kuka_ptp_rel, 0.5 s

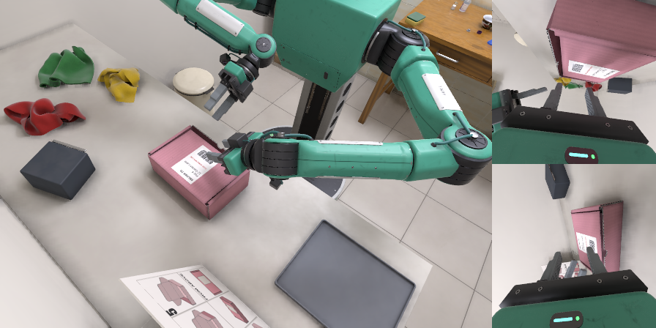R joints 109 23 -105 129 -141 95 22, 563 -46 167, 89 -4 -45, -45 3 -89, 50. L joints 94 39 -94 90 -43 51 -58, 636 40 138, -4 -82 -57, 100 -5 0, 46. Torso joints 525. Base. Camera 1008 375 737, -51 -34 -79, -63 78 6

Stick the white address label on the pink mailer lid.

R: PTP_REL {A1 5.68, A2 13.11, A3 1.54, A4 2.62, A5 3.91, A6 -6.93, A7 -9.24}
R: GRIP(50.0)
L: PTP_REL {A1 7.08, A2 3.45, A3 -1.08, A4 -4.07, A5 1.71, A6 10.93, A7 -0.40}
L: GRIP(49.7)
SET_torso({t1 -3.8})
